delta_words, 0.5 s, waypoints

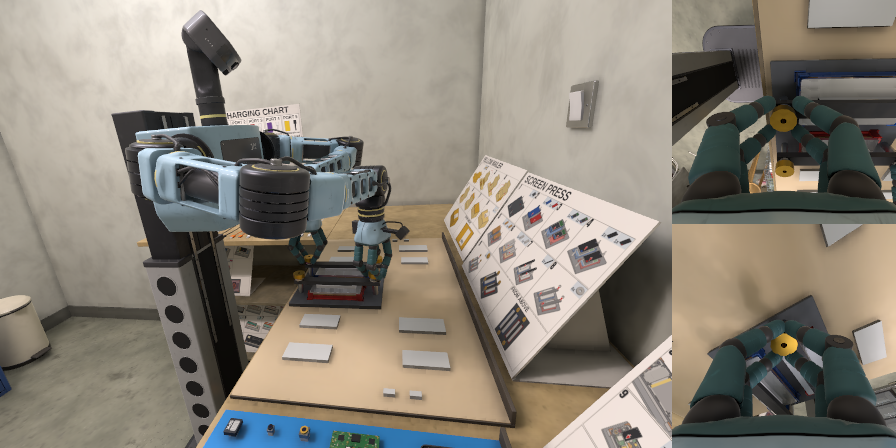R 63 334 670, 0 100 0, -64 0 -77, 0, tips 19 -6 130, 19 8 130, -19 8 130, -19 -9 130. L -104 335 801, -1 100 0, 98 1 -22, 17, tips 18 16 132, 19 -16 131, -19 -17 131, -19 16 131. Base. Camera 410, -3 29 96, 100 9 0

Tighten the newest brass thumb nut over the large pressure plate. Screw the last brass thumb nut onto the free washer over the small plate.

R away 1t499505498i500490495m500489495r500511495 L away 1 ccw 56t500501500i500500500m500500500r500500500
